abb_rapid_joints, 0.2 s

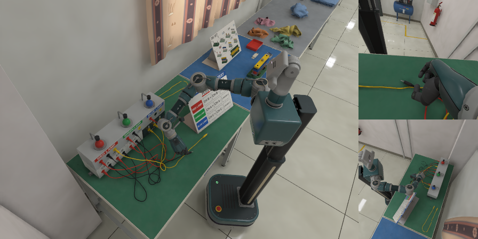R joints 80 21 -113 71 -45 73 101, 433 -12 56, -35 -18 -92, -51 86 2, 10, tips 18 29 106, 17 66 108, 7 43 74, -10 41 66, -21 39 60. Torso joints 746. Base. Camera 486 772 1249, 0 -65 -76, -100 -5 5
MoveAbsJ [79.8,20.7,-113.1,71.5,-45.1,73.1,101.1], vmax, fine, tool0;
g_MoveTo 10.1;
Set_thumb [17.5,29.3,106.1];
Set_index [17.3,65.6,108.2];
Set_middle [6.6,43.1,74.2];
Set_ring [-9.8,40.5,65.7];
Set_little [-21.1,39.5,59.6];
Set_torso [745.8];
Set_base [0.0,0.0,0.0];

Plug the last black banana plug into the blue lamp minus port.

MoveAbsJ [79.8,20.6,-113.1,71.4,-45.1,73.1,101.1], vmax, fine, tool0;
g_MoveTo 10.2;
Set_thumb [17.6,29.1,106.1];
Set_index [17.3,65.5,108.1];
Set_middle [6.6,43.3,73.6];
Set_little [-20.9,39.5,59.7];
Set_base [-7.8,-21.4,0.1];
